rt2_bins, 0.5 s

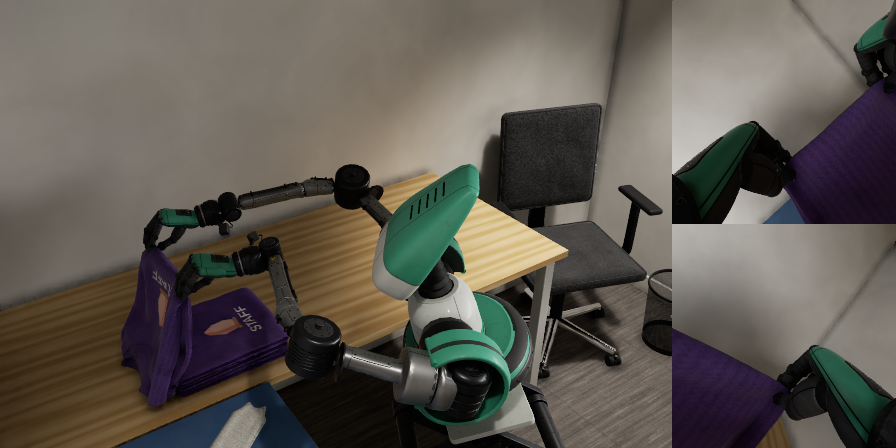R 763 -318 295, 67 17 -72, 69 18 70, 2, tips 15 35 125, 22 52 126, 4 53 128, -13 48 122, -28 49 109. L 658 -121 296, 69 13 -72, -71 -11 -70, 3, tips 16 -34 125, 22 -52 126, 2 -52 128, -12 -47 122, -28 -49 110. Base. Camera 344 1192 1209, -3 -86 -50, -100 6 -4

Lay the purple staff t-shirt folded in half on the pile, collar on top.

0 104 115 101 126 138 134 255 128 128 128 128 128 128 128 128 128 128 128 128 128 128 128 104 115 101 126 138 123 254 128 128 128 128 128 128 128 128 128 128 128 128 128 128 128 128 128 128
